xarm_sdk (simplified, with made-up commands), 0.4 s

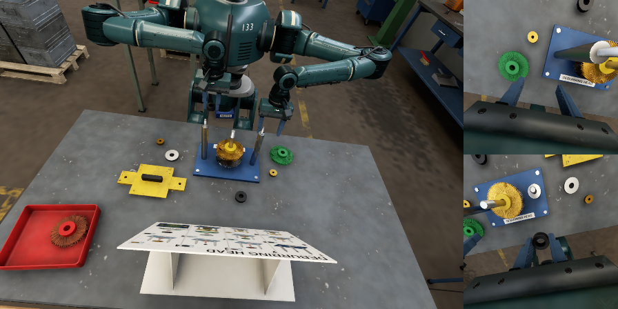R 334 -29 206, 0 -1 -100, 1 -100 1, 31. L 347 192 133, 14 -1 -99, 0 -100 1, 63. Base. Camera 949 25 713, -63 5 -78, -7 99 12
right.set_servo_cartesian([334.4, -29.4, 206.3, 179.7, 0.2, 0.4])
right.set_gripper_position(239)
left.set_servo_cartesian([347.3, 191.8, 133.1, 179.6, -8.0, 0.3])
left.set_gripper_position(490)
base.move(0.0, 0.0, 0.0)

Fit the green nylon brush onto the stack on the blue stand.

right.set_servo_cartesian([397.8, 42.0, 211.4, 179.9, 0.2, 0.4])
right.set_gripper_position(146)
left.set_servo_cartesian([348.7, 269.9, 86.7, 180.3, -0.4, 0.2])
base.move(-0.1, 0.0, 0.0)
